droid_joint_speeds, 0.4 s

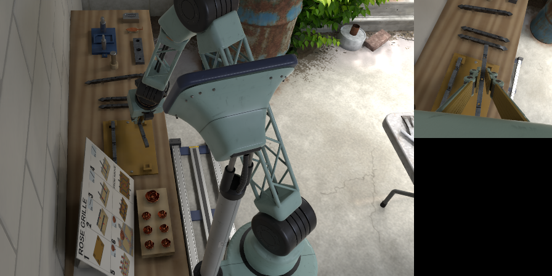R joints -34 35 127 56 -11 147, 666 363 828, 42 10 -90, 17 -99 -3, 13. Torso joints 31. Base. Camera -533 453 2185, 61 -19 -77, -17 -98 11

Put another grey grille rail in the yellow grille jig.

[-0.23, 0.02, 0.28, -0.13, -0.38, 0.70, 1.00, 0.000, 0.000, 0.000, 0.000]
